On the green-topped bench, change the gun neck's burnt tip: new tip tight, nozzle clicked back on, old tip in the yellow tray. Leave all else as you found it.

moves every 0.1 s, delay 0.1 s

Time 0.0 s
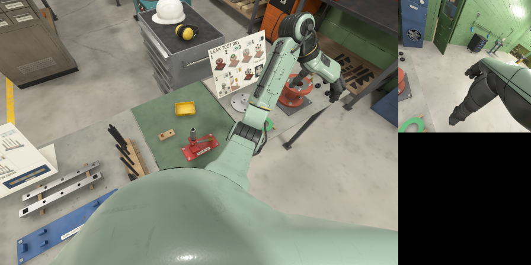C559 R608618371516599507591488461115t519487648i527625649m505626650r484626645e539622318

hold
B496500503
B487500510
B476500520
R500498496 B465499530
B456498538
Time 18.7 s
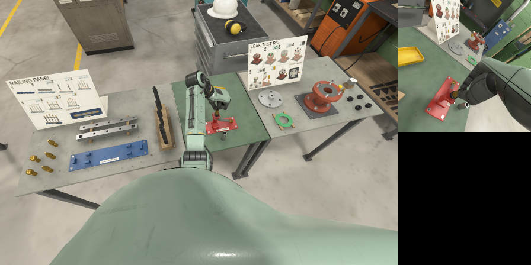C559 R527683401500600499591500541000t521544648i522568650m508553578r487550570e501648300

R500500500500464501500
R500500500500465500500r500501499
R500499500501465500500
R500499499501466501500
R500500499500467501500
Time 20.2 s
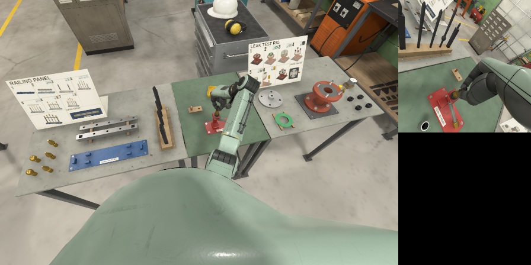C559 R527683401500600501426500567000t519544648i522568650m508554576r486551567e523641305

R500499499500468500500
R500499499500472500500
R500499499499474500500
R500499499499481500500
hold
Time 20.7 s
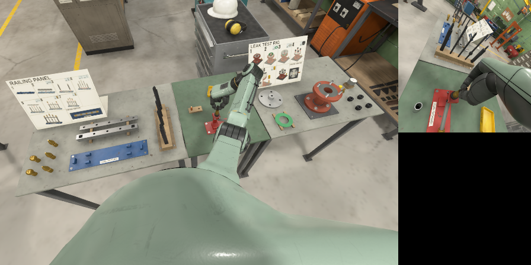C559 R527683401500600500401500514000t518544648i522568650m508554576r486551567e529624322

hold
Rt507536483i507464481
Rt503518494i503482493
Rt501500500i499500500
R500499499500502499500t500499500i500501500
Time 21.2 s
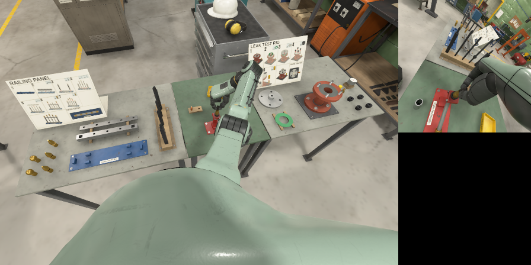C559 R527683401500600500400500507000t518544649i522569650m508554576r486551567e529620324

R500500499500504500500
R499500499500509500500t500500499i500500499
R500500500500515500500t501499500
R500500500500522500500t501495500i499504500m500500501r500499501
R500500500500528500500t502494500i499507500m500498504r500498506
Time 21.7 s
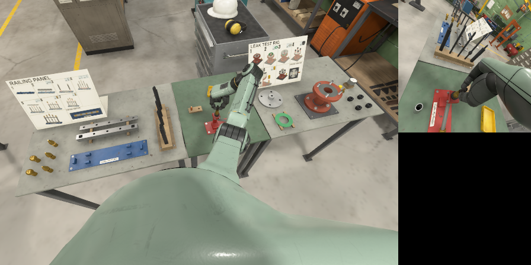C559 R527683401500600500405500530004t518540649i521572650m508554576r487551568e528629317

R500500499500531500500i499507500m500496506r500497508
R500500499501534500500t501499500i500502500m500500506r500498508
R500500500501537499500m500500504r500500506
R499500500500538500500m500500503r500500504
R499500500500537500500m500500503
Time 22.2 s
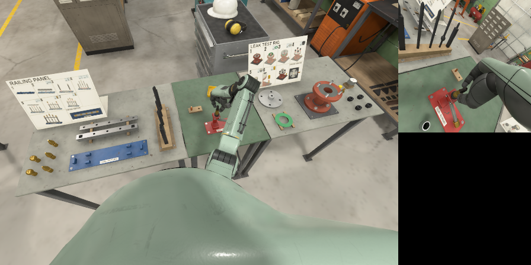C559 R527683401500600500438500579009t519536649i521577650m508552584r487548578e522643304

R499501500500536499500m500500503
R499501501501535499500m500500503
R499500501501533499500m500500503
R500500500500533499500
R500501500500533499500m500501502
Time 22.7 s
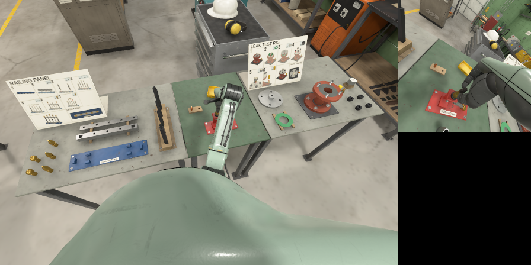C559 R527683401499600500508500600008t520536649i521576650m508552589r487548579e511653291

R499501500500533499500
R499501500499533499500
R500500501499534499500
R500500501499534499500
R499501501499534499500
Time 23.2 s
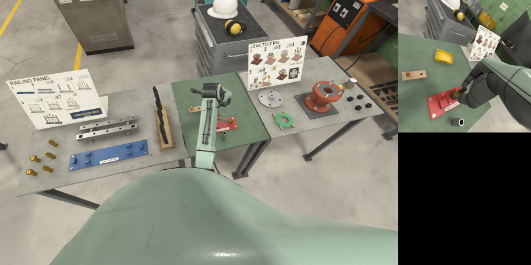C559 R528683401499600500566500575009t520536649i521576650m508552590r487548579e504652294

R499500501499536499500
R499500500499538499500
R499500501499539499500
R500500501499540499500
R500499500498535499500
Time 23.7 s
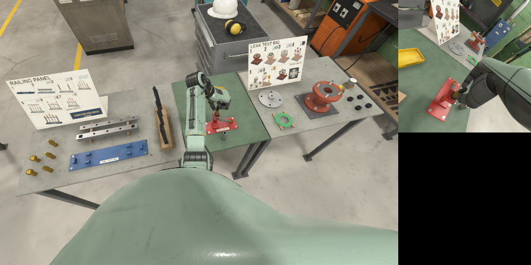C559 R527683401499600501598500519008t520536649i521576650m508552590r487548579e500645305

R500499500498520500500
hold
hold
hold
Rt500502500i500497500
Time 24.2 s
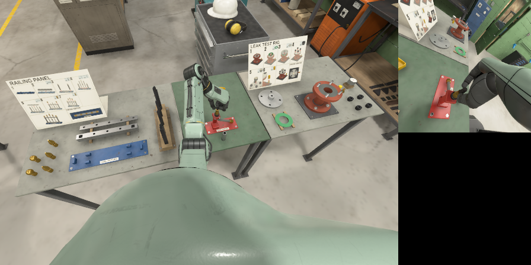C559 R527683401500600500600500493008t520536649i521576650m508552590r487548579e499638314

Rt500504500i500495500
Rt500504500i500495500
Rt500504500i501494500
Rt500504500i501494500
Rt500501500i501494500
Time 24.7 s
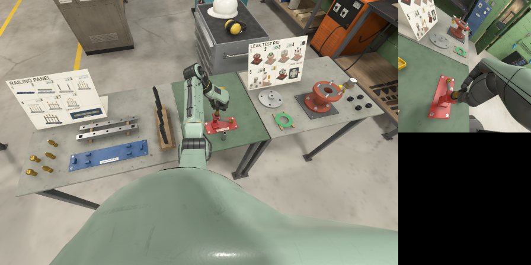C559 R527683401500600500600500494001t520541649i522570651m508552590r487548579e499638314

Rt500505499i501494498m500500499
Rt501512496i502487495m500500496r500501497
Rt502520493i503481492r500500496
Rm500500496
R499499500500495500500t502520493i504480492m500500496r500500497
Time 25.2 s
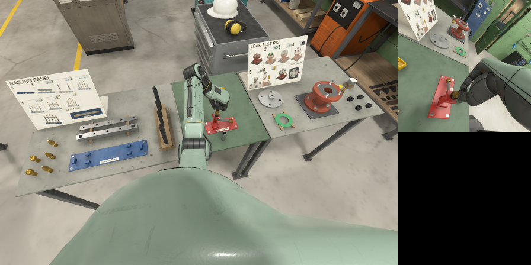C559 R527683401500600500600500494000t520543648i522568650m508553586r487549576e499638314

R499499500500480500500m500500496r500500497
R500500500500467500500m500500496r500500497
R500500500501461500500i502480492m500500496r500501497
R500500500501461500500m500500496r500501497
R500500500501462500500
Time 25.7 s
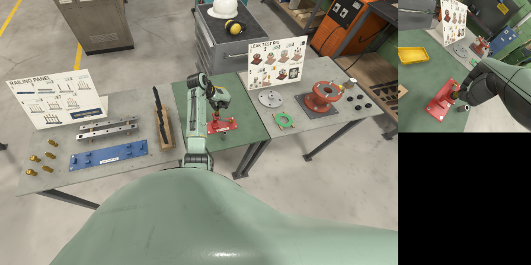C559 R527683402500600500590500544000t519543648i523568650m508553579r487549571e500646303

R500500499500463501500t503519493m500501497r500501497
R499500499500464501500
R499500499501465501500
R500500499501466501500r500502499
R500500499500467501500
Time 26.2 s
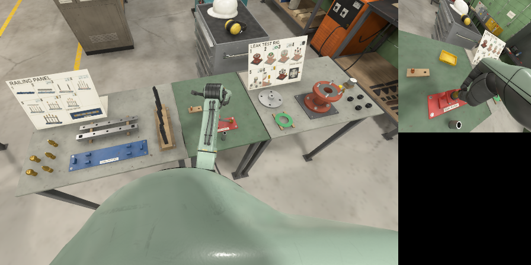C559 R527683401501600500535500594000t520543648i522568650m508554576r487551568e508653291

R499500499500467501500
R499500499500467501500
R500500499500466501500
R500499499499466501500
R500500499499466501500
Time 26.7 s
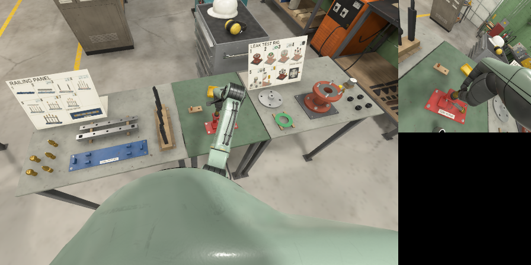C559 R527683401501600501477500597000t520543648i522568650m508554576r487552567e514651293

R500500499500464501500
R500499499500463501500
R500499499499462500500
R500500499499462500500
R500499499499464500500
